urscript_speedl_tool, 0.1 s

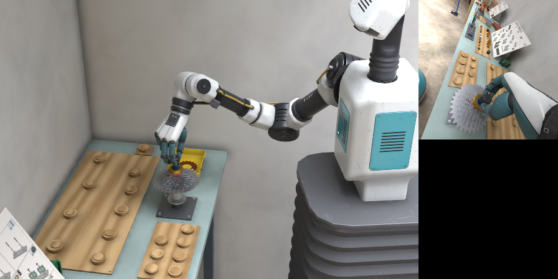R -98 1030 1585, 1 100 0, -52 0 -85, 16, tips 15 30 124, 24 62 125, 6 61 125, -10 43 56, -22 42 51. Base. Camera 1208, 0 52 85, 100 0 0

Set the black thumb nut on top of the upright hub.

speedl(in_tool([0.002, -0.004, -0.006, -0.01, 0.02, 1.33]), a=5)
rq_move(251)
set_thumb([0.000, 0.000, 0.000])
set_index([0.000, 0.000, 0.000])
set_middle([0.000, 0.000, 0.000])
set_ring([0.000, 0.000, 0.000])
set_little([0.000, 0.000, 0.000])
set_base([0.000, 0.000, 0.00])
